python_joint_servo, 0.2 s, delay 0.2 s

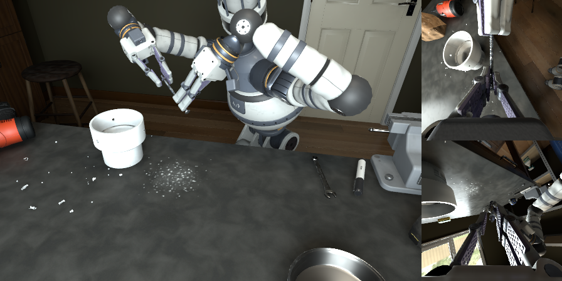R joints 131 18 104 75 -44 -62 -16, 436 120 178, -10 86 -50, -95 6 31, 20. L joints 154 66 90 113 -67 -79 -23, 419 205 141, 47 -40 -78, -88 -32 -37, 5. Torso joints 369. Camera 738 812 460, -46 -70 -54, -84 55 0
right.servo_j([2.278, 0.306, 1.821, 1.306, -0.773, -1.089, -0.284])
right.gripper.move(0.020)
left.servo_j([2.694, 1.156, 1.568, 1.976, -1.168, -1.374, -0.403])
left.gripper.move(0.005)
torso.move(0.369)

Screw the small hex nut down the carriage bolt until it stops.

right.servo_j([2.167, 0.268, 1.991, 1.299, -0.946, -1.175, -1.210])
left.servo_j([2.685, 1.159, 1.562, 1.980, -1.171, -1.366, -0.405])
left.gripper.move(0.000)
torso.move(0.372)
